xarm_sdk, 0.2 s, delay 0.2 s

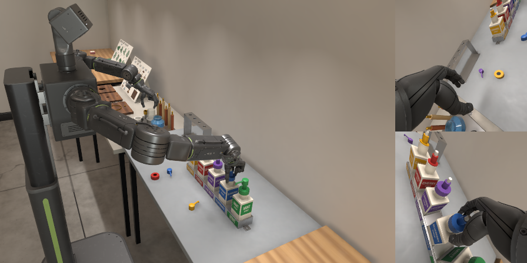R 538 -408 151, -2 -2 -100, 84 54 -3, 45, tips 13 10 105, 20 68 105, 5 68 105, -9 34 54, -18 32 50. L 453 268 203, 0 0 -100, -87 50 0, 45, tips 12 -11 104, 20 -68 105, 5 -68 106, -8 -34 55, -18 -33 50. Base. Camera -46 -1177 829, 43 78 -45, 88 -47 4
right.set_servo_cartesian([537.9, -407.6, 150.9, -178.5, 0.3, 122.4])
right.set_gripper_position(477)
right.move_thumb(12.7, 10.3, 104.7)
right.move_index(20.4, 68.3, 105.5)
right.move_middle(5.0, 68.0, 105.4)
right.move_ring(-8.6, 33.7, 54.2)
right.move_little(-17.9, 32.5, 49.5)
left.set_servo_cartesian([453.5, 268.0, 203.3, 179.9, -0.1, -119.9])
left.set_gripper_position(474)
left.move_thumb(12.4, -10.6, 104.2)
left.move_index(19.9, -68.1, 105.2)
left.move_middle(5.4, -68.2, 105.5)
left.move_ring(-8.3, -33.6, 55.2)
left.move_little(-17.8, -33.0, 49.8)
base.move(0.0, 0.0, 0.0)

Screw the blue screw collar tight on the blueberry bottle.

right.set_servo_cartesian([539.2, -404.0, 152.0, -179.5, -0.2, 172.6])
right.move_thumb(12.7, 10.2, 104.7)
right.move_index(20.4, 68.5, 105.5)
right.move_middle(4.9, 68.1, 105.4)
right.move_ring(-8.4, 33.8, 55.9)
right.move_little(-17.9, 32.8, 50.3)
left.set_servo_cartesian([453.5, 268.1, 203.2, 179.9, -0.1, -119.9])
left.set_gripper_position(475)
left.move_thumb(12.5, -10.4, 104.1)
left.move_index(19.9, -67.6, 105.2)
left.move_ring(-8.3, -33.6, 55.0)
left.move_little(-17.6, -33.0, 49.9)
